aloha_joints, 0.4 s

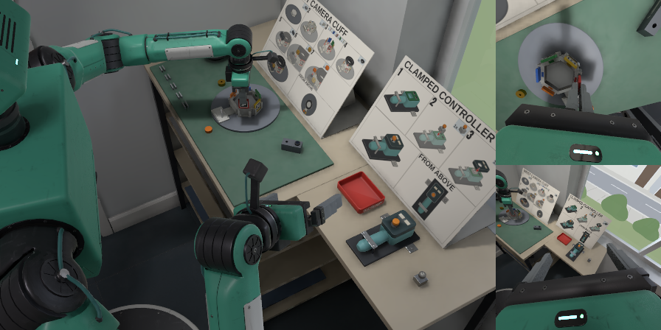R joints 42 40 -12 142 -119 89 -4, 498 -175 1315, 70 54 -47, 72 -56 42, 110. L joints 24 57 -25 93 60 -94 -2, 544 494 949, 0 0 -100, -31 -95 0, 4. Torso joints 778. Base. Camera 310 -667 2023, 13 64 -76, 97 -25 -4
[0.427, 0.988, -0.436, 1.625, 1.045, -1.649, -0.035, 0.04, 0.725, 0.697, -0.204, 2.474, -2.077, 1.548, -0.075, 1.00, 0.778, 0.000, 0.000, 0.000]

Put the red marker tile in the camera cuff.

[0.418, 0.984, -0.438, 1.619, 1.033, -1.632, -0.029, 0.00, 0.725, 0.697, -0.204, 2.474, -2.077, 1.548, -0.075, 1.00, 0.778, 0.000, 0.000, 0.000]
